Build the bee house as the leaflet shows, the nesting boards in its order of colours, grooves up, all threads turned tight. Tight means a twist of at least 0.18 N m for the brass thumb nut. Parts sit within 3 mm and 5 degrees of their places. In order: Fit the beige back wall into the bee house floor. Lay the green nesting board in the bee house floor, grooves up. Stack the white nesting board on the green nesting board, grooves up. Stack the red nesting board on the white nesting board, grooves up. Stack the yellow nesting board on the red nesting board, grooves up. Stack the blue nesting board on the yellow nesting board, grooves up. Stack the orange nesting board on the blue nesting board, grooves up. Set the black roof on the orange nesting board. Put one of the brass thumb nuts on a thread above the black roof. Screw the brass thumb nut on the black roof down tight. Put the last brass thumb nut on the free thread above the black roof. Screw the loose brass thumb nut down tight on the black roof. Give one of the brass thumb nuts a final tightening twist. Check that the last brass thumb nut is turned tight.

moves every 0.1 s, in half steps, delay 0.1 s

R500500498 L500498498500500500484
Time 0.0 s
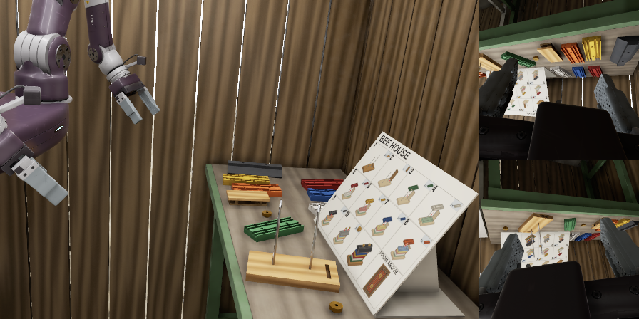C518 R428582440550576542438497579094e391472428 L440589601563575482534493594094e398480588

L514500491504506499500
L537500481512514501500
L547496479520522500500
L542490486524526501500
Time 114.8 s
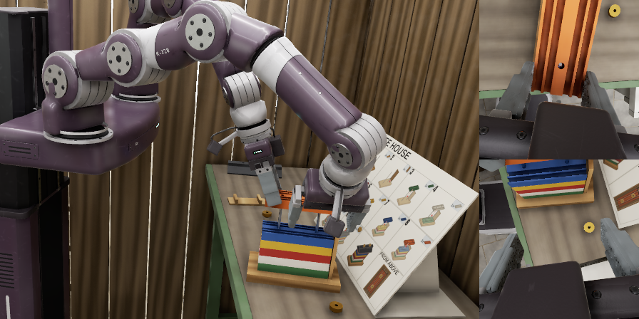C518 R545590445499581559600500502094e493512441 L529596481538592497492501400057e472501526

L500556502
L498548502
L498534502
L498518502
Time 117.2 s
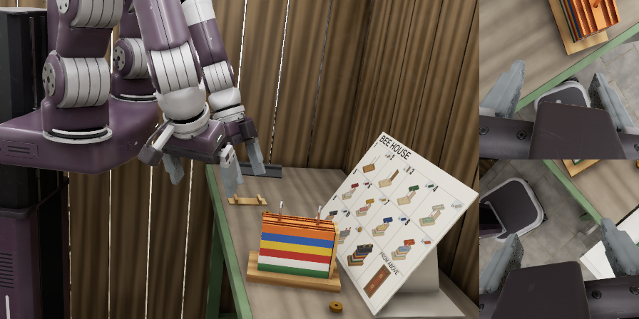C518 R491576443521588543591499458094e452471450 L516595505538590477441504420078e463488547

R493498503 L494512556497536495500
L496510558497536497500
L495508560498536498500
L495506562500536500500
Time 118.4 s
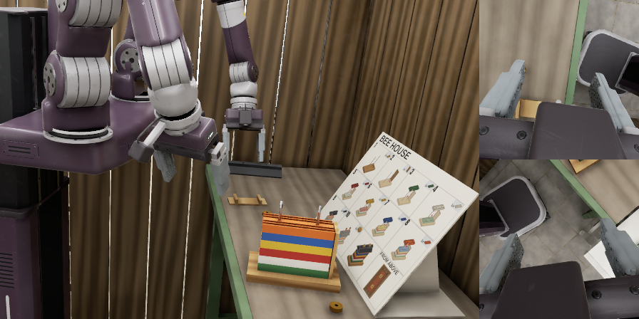C518 R489575443520588543591500458094e451470451 L512598547506591460400504492078e480482571

L501492543509512498500
L500496520506506499500
R498498500 L501498506
hold
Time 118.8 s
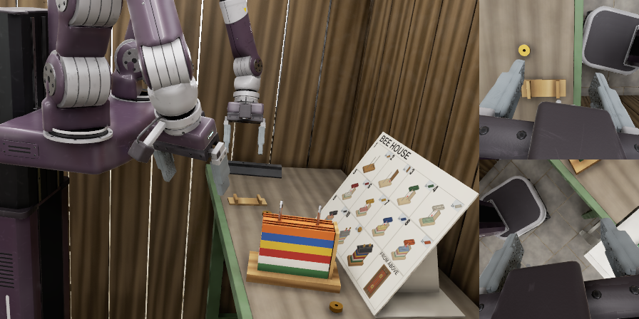C518 R489575443520588543591500458094e451470451 L512597556503594465400504504078e480480575

hold
hold
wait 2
L498500500
hold
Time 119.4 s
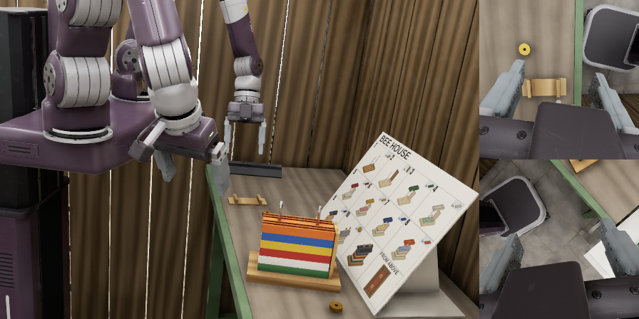C518 R489575443520588543591500458094e451470451 L512597556503594466400504504078e480480574

hold
hold
B504501500
B515504500
B530508500
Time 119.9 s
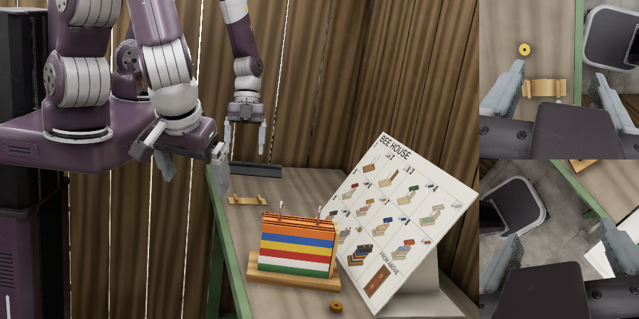C518 R489575443520588543591500458094e451470451 L513597556503594466400504504078e481480574

B543511501
B548512501
B547511500
B539510500
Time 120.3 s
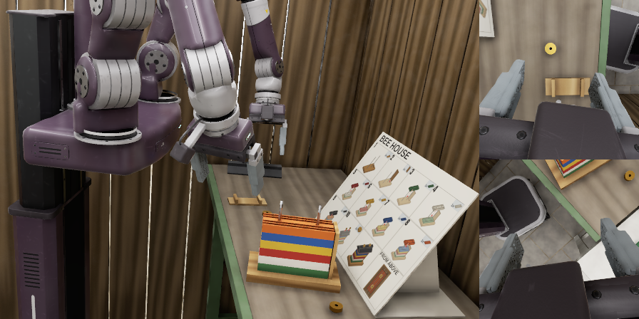C518 R507575446520588543591500458094e469470454 L530597559503594466400504504078e498480577

B526507501
hold
hold
L492496498
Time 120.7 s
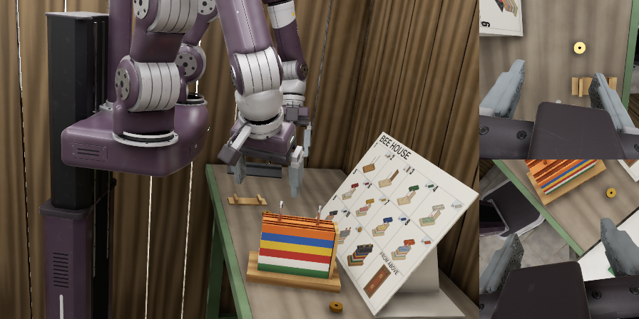C518 R520575448519588543591500459094e480470456 L543597561502594466400504504078e509480579

hold
hold
hold
hold
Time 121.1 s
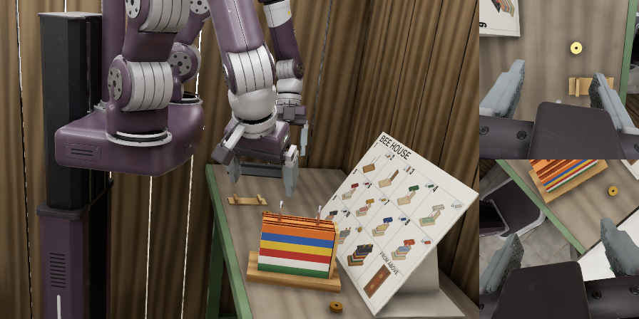C518 R519575448520588543591500458094e480470455 L542597561503594466400504504078e510480579

hold
L496498501500498500500
L501498506500484500500
L508500512500470502500
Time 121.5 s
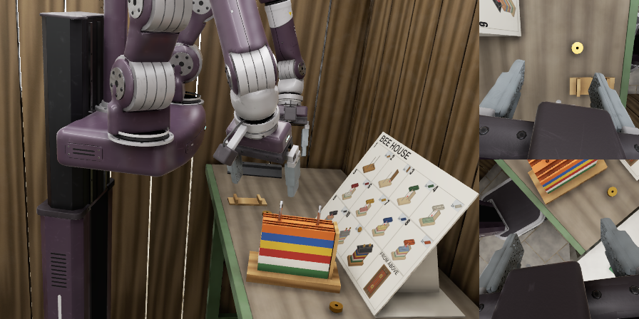C518 R519575448520588543591500458094e480470455 L542597561503594466400504504078e510480579

L507500516500464502500
L506500518502462502500
R498498502 L504502519501462504500
L502502519501464504500
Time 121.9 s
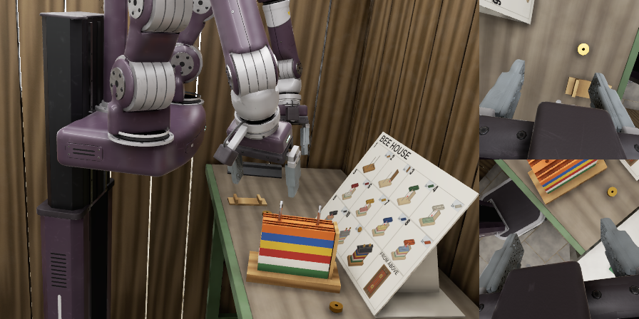C518 R519575448519588543591500458094e480470455 L544597564510594468403503478078e508480580

L502502521501464504500
L503502523502462502500
L501504523499462504500
L499504524499464504500
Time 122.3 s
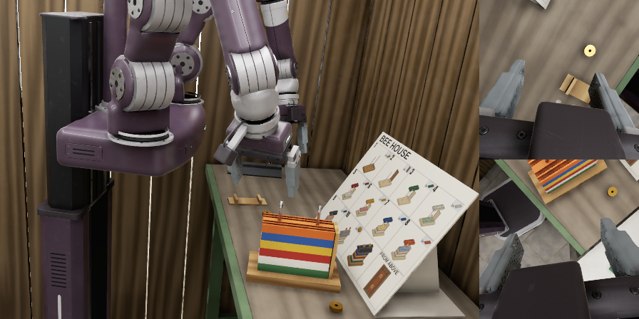C518 R519575448519588543591500458094e480470455 L545598569516595472413500451078e508479581

L499504524501464504500
L499502524501464504500
L497502526501464504500
L497504526501464504500
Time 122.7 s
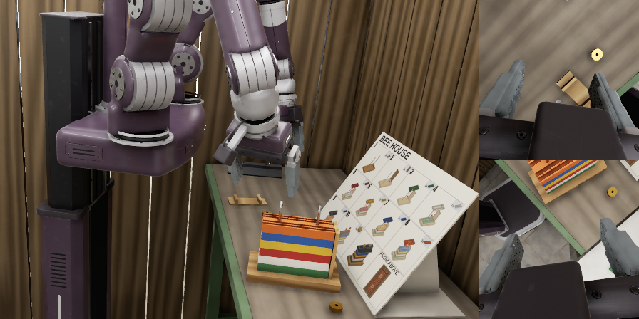C518 R519575448519588543591500458094e480470455 L545599574520595477430497428078e508479583

L498504526501464504500
L498502526501462504500
L497502526501462504500
L495504525501464504500
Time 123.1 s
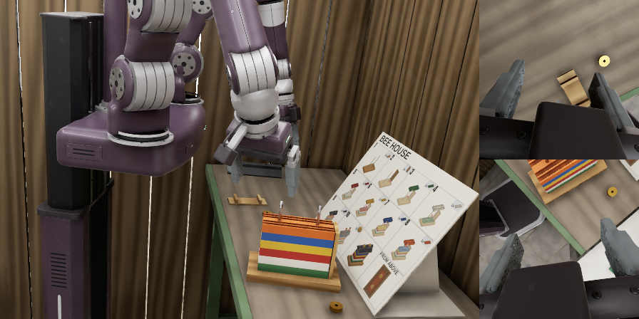C518 R519575448520588543591500458094e480470455 L545600579522596484454496412078e508479584

L497502526499464504500
L497502526500464502500
L497502526502464502500
L497500526501462504500
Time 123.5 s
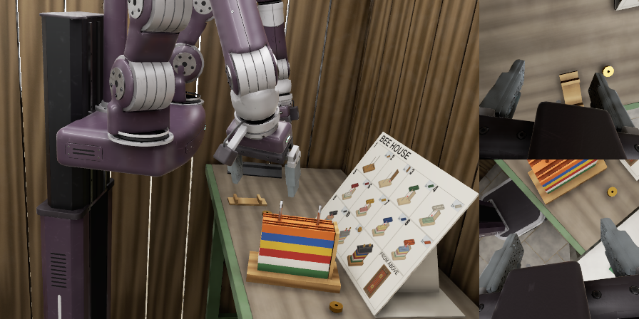C518 R519575448519588543591500458094e480470455 L544601585523597490480494402078e508479586

L497500526501462504500
L497502526500464502500
L495502525500464500500
L495500523502464500500
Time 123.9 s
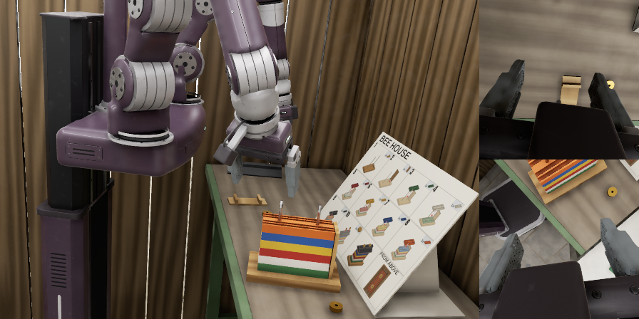C518 R519575448520588543591500458094e480470455 L544601590522597496506495400078e509479587

L495498522502464502500
L497498522500462502500
L497500522500462502500
L497500522500464500500
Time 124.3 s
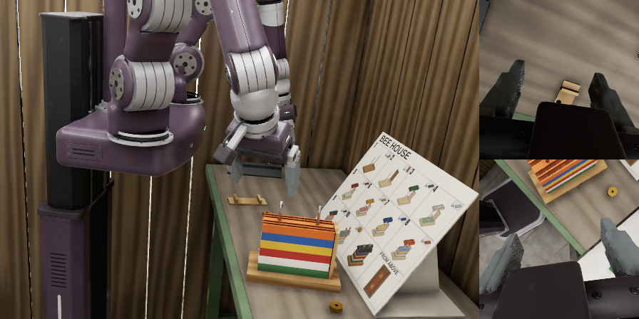C518 R519575448520588543591500458094e480470455 L543601595521598503537495407078e509479587

L495500522500464500500
L494500519500464502500
L494500517500464502500
L494502517502462500500
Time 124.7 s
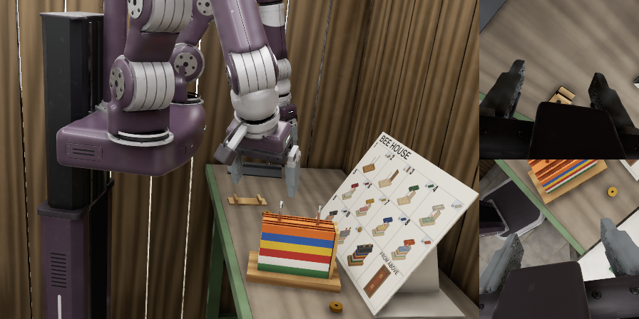C518 R519575448520588543591500458094e480470455 L543602600518598509562495421078e510480588

L496500518502462500500
L496500518500464500500
L494502517500464500500e511502506
L494502517500464500500
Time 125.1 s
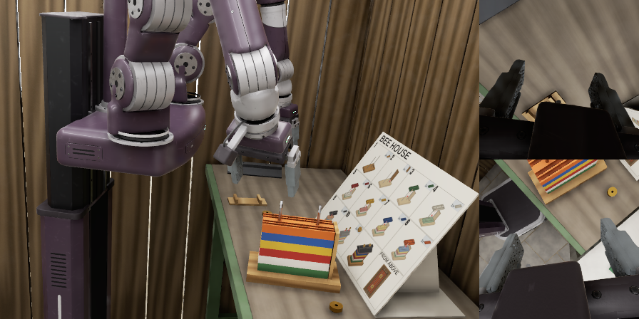C518 R519575448520588543591500458094e480470455 L542602603515598514580496439078e510481589

L494502517500464500500
L492504517500462500500
L492504517500462500500
L494504517500464502500
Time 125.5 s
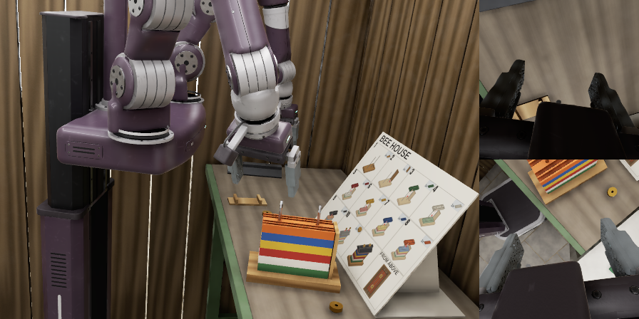C518 R519575448519588543591500458094e481470455 L541603607510598517595496468078e512481590

L494504517500464502500
L492506519502464500500
L491508521502464500500
L491506521502462500500
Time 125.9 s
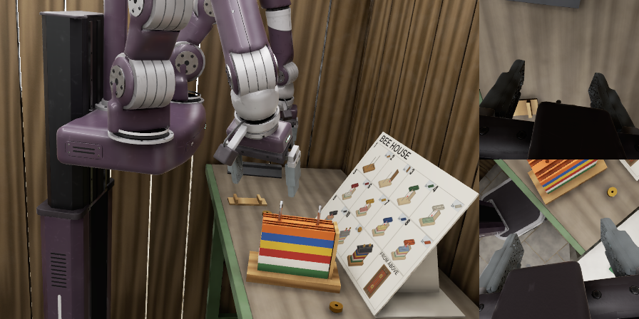C518 R519575448519588543591500458094e481470455 L540605611503598519600498496078e514483592

L491506521502462500500
L491506523502464502500
L491506525502464502500
L491506525502464500500
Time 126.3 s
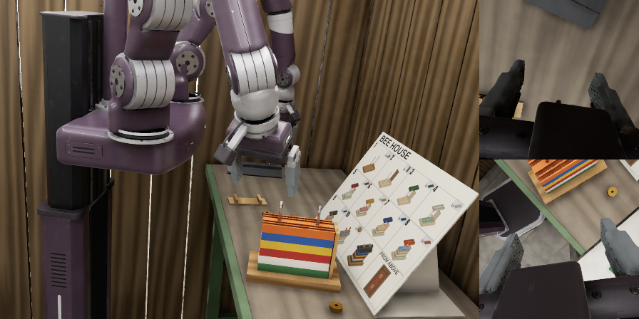C518 R519575448520588543591500458094e481470455 L538606615497598520598498521078e516486594

L491506525502464500500
L491506525502464502500
L491506525502462502500
L489506524503462503500
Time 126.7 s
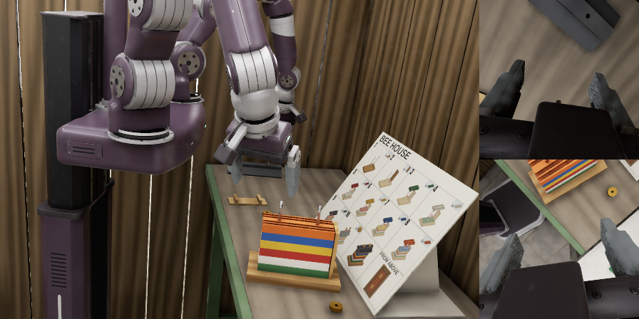C518 R519575448520588543591500458094e481470455 L536608621489598519586499551078e517488598

L490506527503464503500
L488506526502464500500
L488504526502464500500
L488504526502464502500
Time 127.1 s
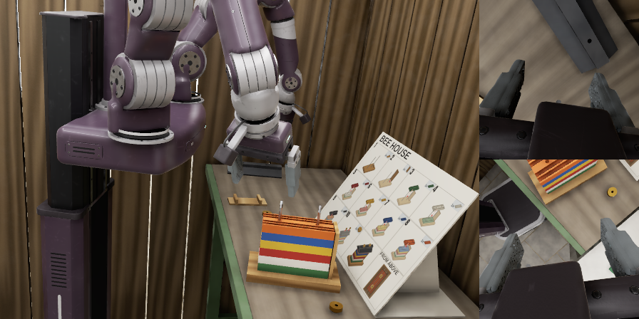C518 R519575448519588543591500458094e481470455 L534610626482597517568500573078e518491603

L489504524502464502500
L489504524503464503500
L489504524503464505500
L488504526502464502500
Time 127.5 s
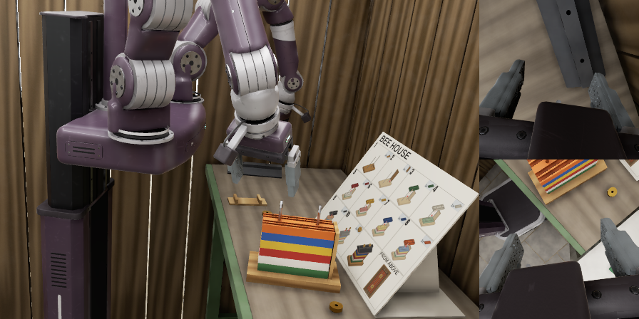C518 R519575448520588543591500458094e481470455 L532611632476596512545500589078e519494608

L488504526502464502500
L487502524500462502500
L487502524500462502500
L487506522501466504500
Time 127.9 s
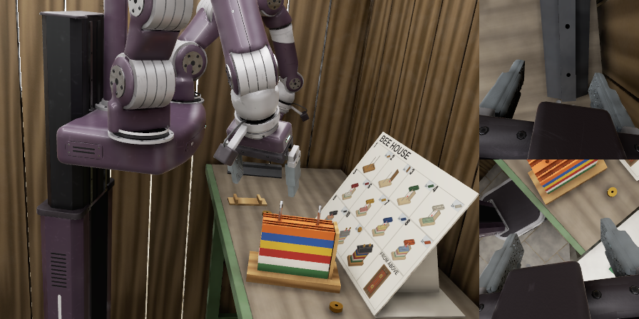C518 R519575448519588543591500458094e481470455 L530612637471596505517500598078e518497614

L483530513502478502500
L478552506500490500500
L481548502
L488530499
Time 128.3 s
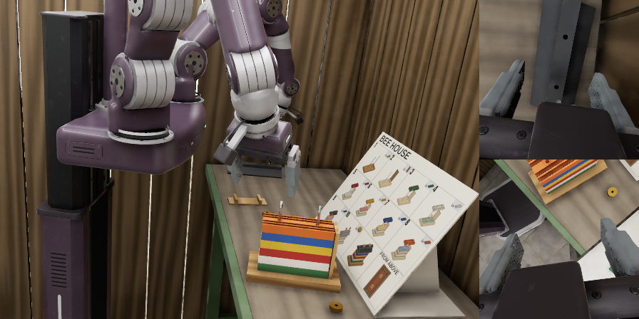C518 R519575448520588543591500458094e481470455 L526619641469595499499501600078e519504619

L494512499
L496502499
hold
hold
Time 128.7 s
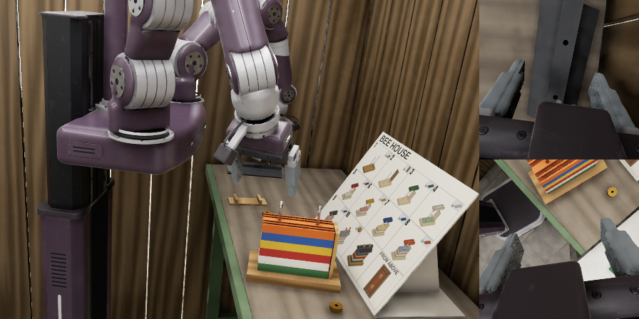C518 R519575448519588543591500458094e481470455 L525623641469595499499500600078e519506620

hold
hold
hold
L498498498
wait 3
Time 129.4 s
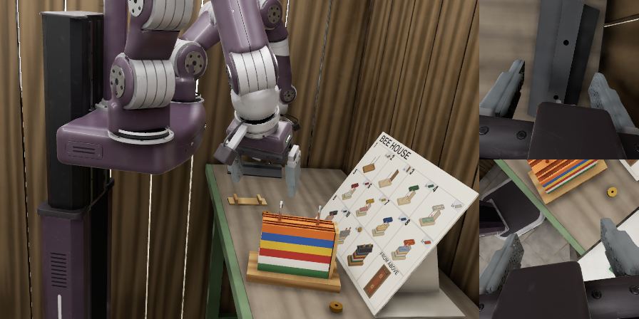C518 R519575448519588543591500458094e481470455 L525623640469595500500500600078e519506620

L501514504500500500472
L504528509500500502500
L499536506
L491534502
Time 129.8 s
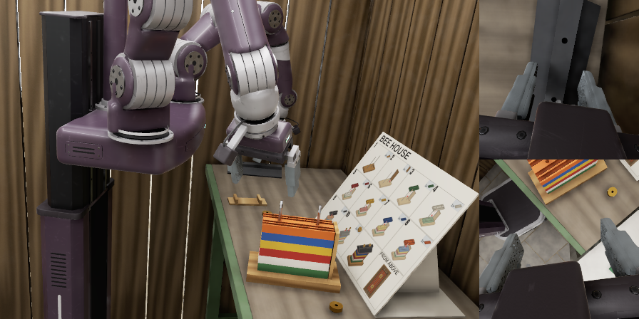C518 R519575448520588543591500458094e481470455 L526628642468595499500501600050e520510621

L492520500
L496506499
hold
hold
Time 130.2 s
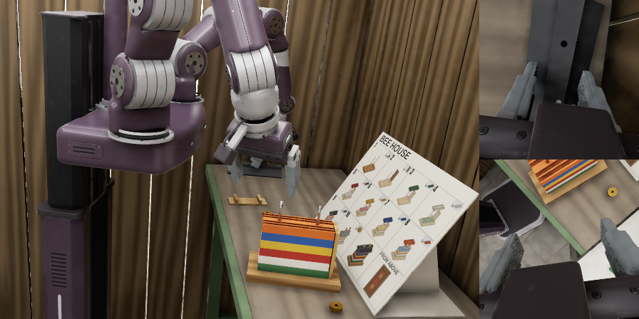C518 R519575448520588543591500458094e481470455 L525632642468595499499501600050e521514623

L498498500500500500460
L498498500500500500460
L498498500500500500464
hold
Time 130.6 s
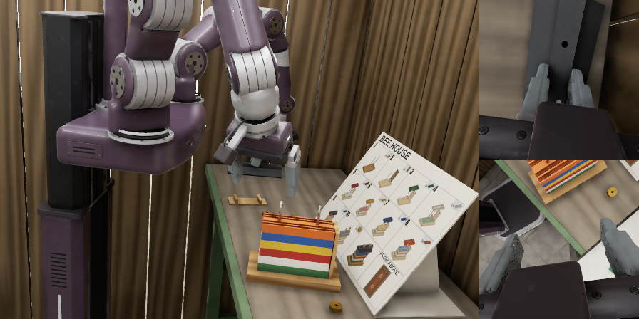C518 R519575448519588543591500458094e481470455 L525632642468595499499501600025e521514623

L498490500
L499452496
L500418490498504498500
L502420480492516498500
L502440470488528499500
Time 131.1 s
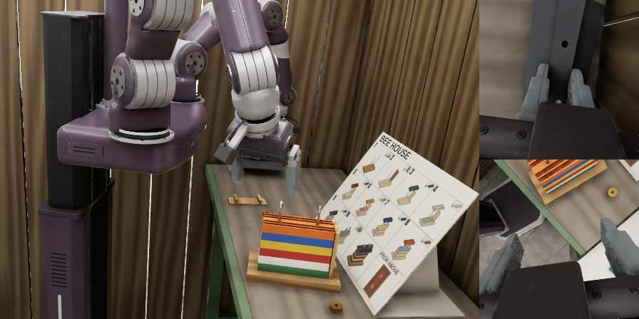C518 R519575448519588543591500458094e481470455 L525623641469595500501501600025e519506620

L506460464486534497500
L508470463484534497500
L508474461486534499500
L507474459488534497500
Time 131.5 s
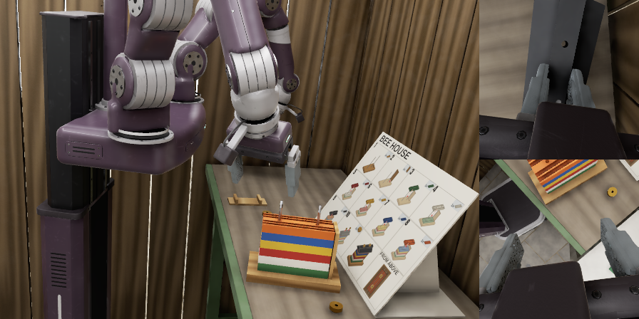C518 R519575448519588543591500458094e481470455 L527613634471596498524510596025e517497614

L506476454488534497500
L506480454488536497500
L506482454488536497500
L506482452489534496500
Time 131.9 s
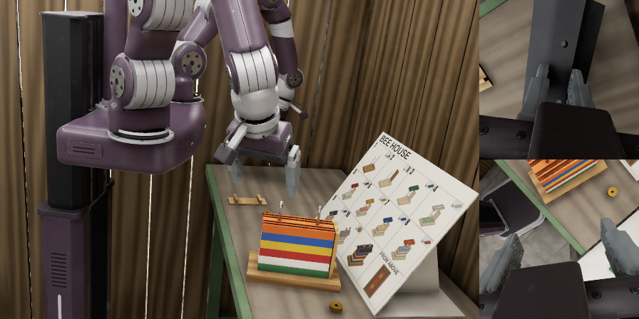C518 R519575448519588543591500458094e481470455 L529608624471596498549517585025e517492608

L506484452491534496500
L506486452493536496500
L507486450493536496500
L507486450493536496500
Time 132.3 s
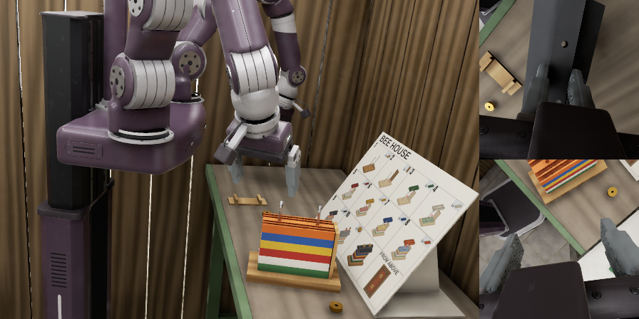C518 R519575448519588543591500458094e481470455 L531605614473596499571520568025e517488600

L507486450493536494500
L507488450495536495500
L507488450495536495500
L509488449495536493500
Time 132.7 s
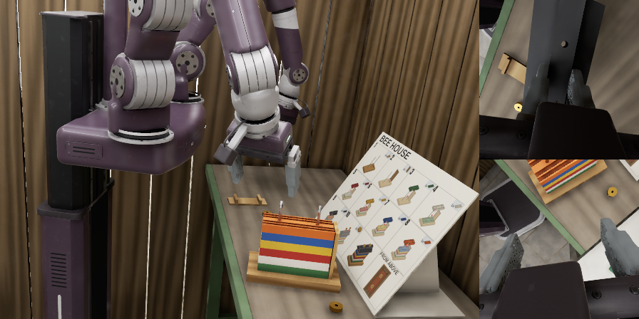C518 R519575448519588543591500458094e481470455 L532603603477597502587520545025e516485592

L507490448495536493500
L507490448495536493500
L505490448495536493500
L505490448498536491500
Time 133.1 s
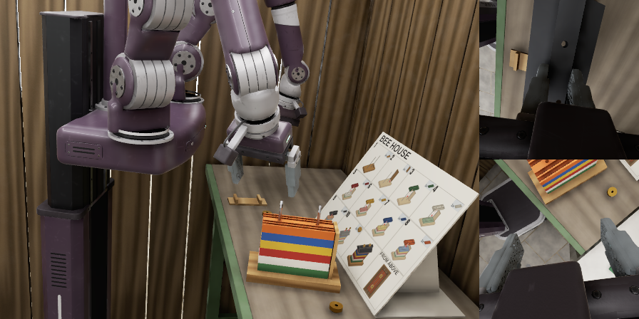C518 R519575448519588543591500458094e481470455 L535601592483598505597516518025e514482584

L507490446498536491500
L507490446497536493500
L505492446498536491500
L505492446498536491500
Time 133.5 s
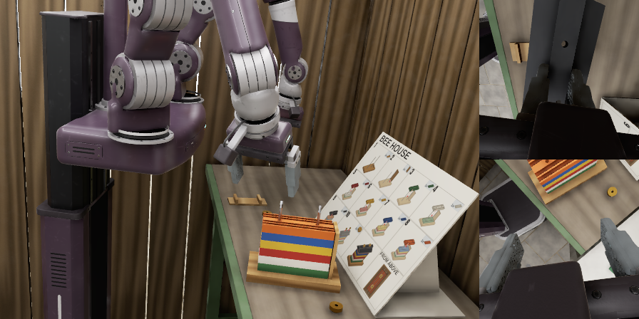C518 R519575448519588543591500458094e481470455 L537599580490599508599511491025e511479576

L505490446498536491500
L505490446498536491500
L506490444498534491500
L506490444498536491500
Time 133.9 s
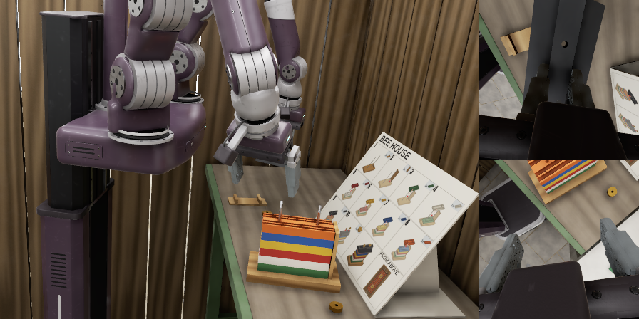C518 R519575448519588543591500458094e481470455 L538598568499600509593504464025e508478568

L506490444498536489500
L504492442500536490500
L504490442500536492500
L505490440500536492500
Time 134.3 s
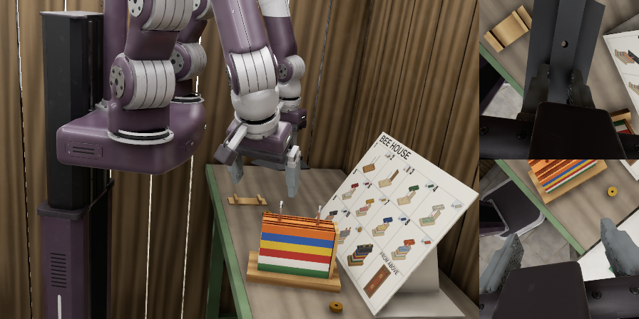C518 R519575448519588543591500458094e481470455 L540596556508599509580499440025e504477562

L505490440500536492500
L505488440500536492500
L503488437500536492500
L501488437502536492500
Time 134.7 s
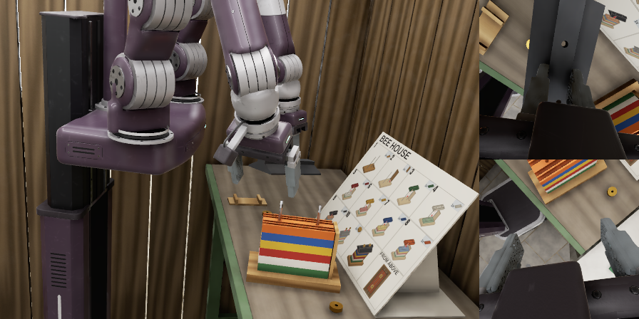C518 R519575448519588543591500458094e481470455 L541594542516598506560495421025e501477556

L504486435502536492500
L504486433502536492500
L502486433502536492500
L501486431504536493500
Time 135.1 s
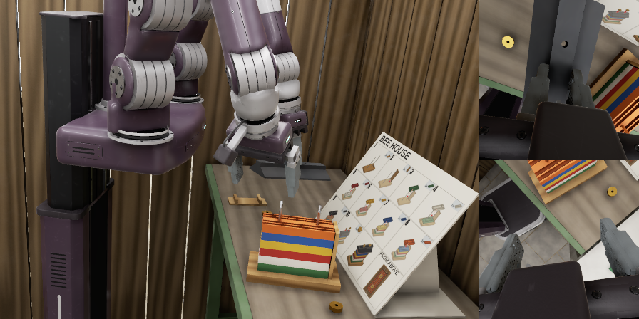C518 R519575448519588543591500458094e481470455 L542591528523597503536494407025e499477550

L501484427504536493500
L502482425504536493500
L501482427505532495500
L501482431505528495500
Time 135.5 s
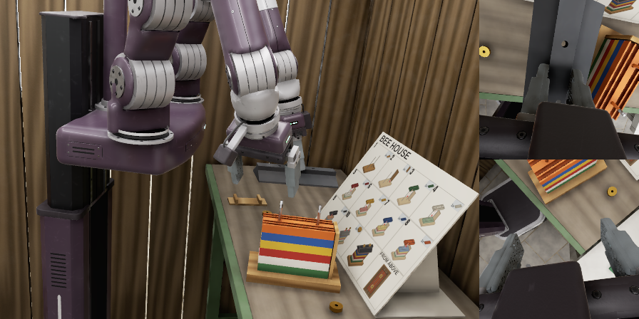C518 R519575448519588543591500458094e481470455 L543589513528596500512496401025e497479543

L500484441503520497500
L500488453500512498500
L501490467
L500492482500502500500
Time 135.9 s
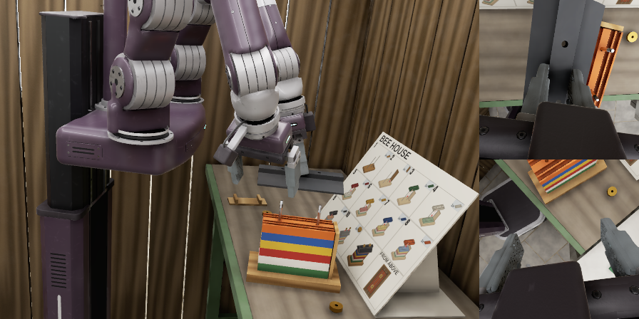C518 R519575448520588543591500458094e481470455 L544586497531595498493500400025e496481537

hold
L498498500
L498498502498500498500
hold
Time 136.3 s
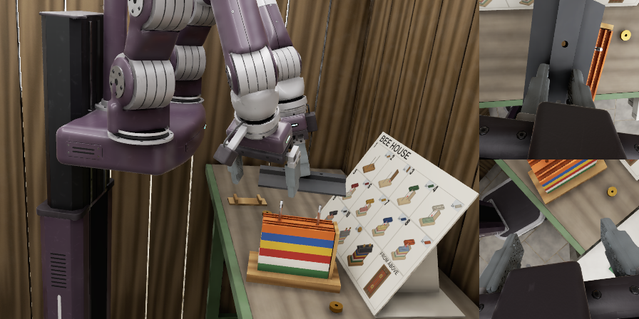C518 R519575448519588543591500458094e481470455 L544585494531595498492500400025e496482536

hold
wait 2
L499498504
L499496506
hold
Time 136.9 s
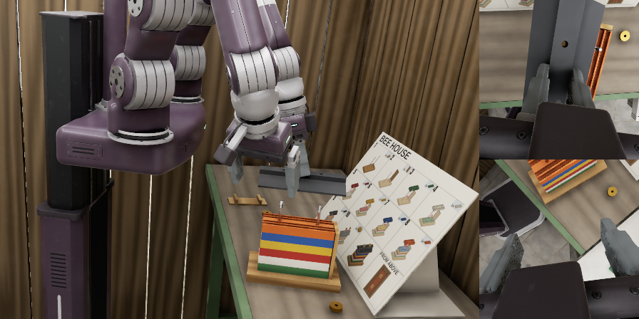C518 R519575448519588543591500458094e481470455 L544585494531595497492500400025e496482536

hold
hold
L497502477502500500500
L494506450
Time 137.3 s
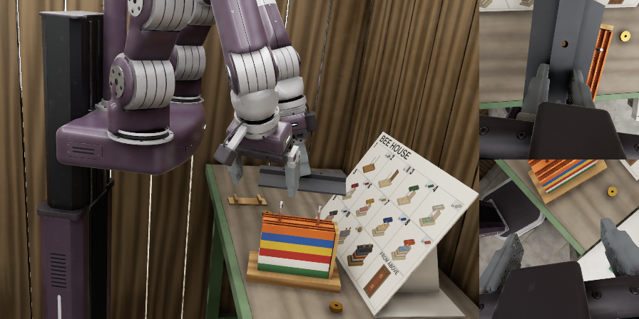C518 R519575448520588543591500458094e481470455 L544585494531595498492500400025e496482536

L495506440502500500500
L493506445
L494506462
L496506481
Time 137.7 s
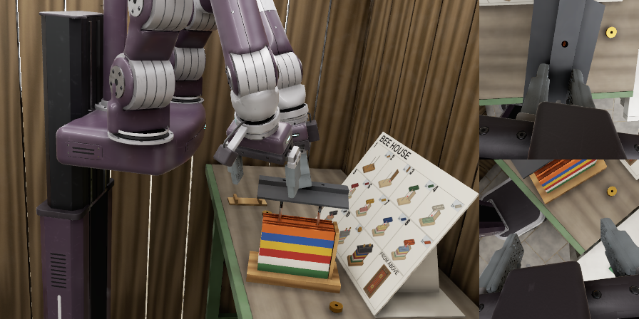C518 R519576448519588543591500458094e481470455 L544587482531595500492502400025e497488528

L497508493
L498510500
L498514502500500500500
L498512502
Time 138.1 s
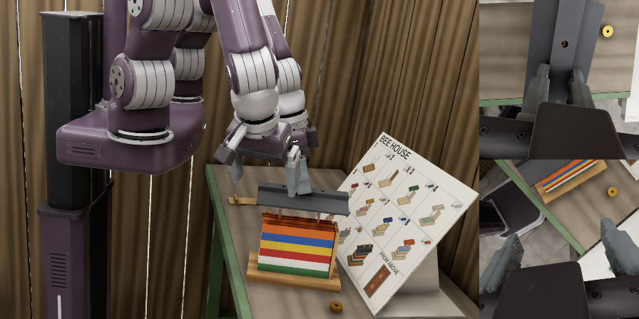C518 R519575448519588543591500458094e481470455 L543590480531595499492501400025e497490526

hold
hold
L498498502
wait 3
L498528502
